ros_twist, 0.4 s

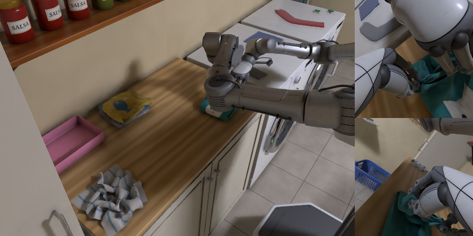R 567 -30 85, -1 35 -94, -2 94 35, 0, tips 18 48 132, 28 60 136, 7 59 135, -11 54 132. L 675 -28 86, -1 34 -94, -3 94 34, 0, tips 19 -51 131, 26 -63 136, 5 -60 135, -11 -55 131. Base. Camera 54 969 915, 49 -56 -67, -76 -65 0

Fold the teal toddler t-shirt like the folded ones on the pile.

right_twist: {linear: {x: 0.002, y: -0.032, z: -0.038}, angular: {x: 0.07, y: 0.01, z: 0.00}}
right_gripper: {position: 0.000}
right_thumb: {thumb_x: 0.000, thumb_y: 0.000, thumb_z: 0.000}
right_index: {index_x: 0.000, index_y: 0.000, index_z: 0.000}
right_middle: {middle_x: 0.000, middle_y: 0.000, middle_z: 0.000}
right_ring: {ring_x: 0.000, ring_y: 0.000, ring_z: 0.000}
left_twist: {linear: {x: 0.001, y: -0.030, z: -0.039}, angular: {x: 0.07, y: 0.01, z: -0.01}}
left_gripper: {position: 0.000}
left_thumb: {thumb_x: 0.000, thumb_y: 0.000, thumb_z: 0.000}
left_index: {index_x: 0.000, index_y: 0.000, index_z: 0.000}
left_middle: {middle_x: 0.000, middle_y: 0.000, middle_z: 0.000}
left_ring: {ring_x: 0.000, ring_y: 0.000, ring_z: 0.000}
cmd_vel: {linear: {x: 0.000, y: 0.000}, angular: {z: 0.000}}
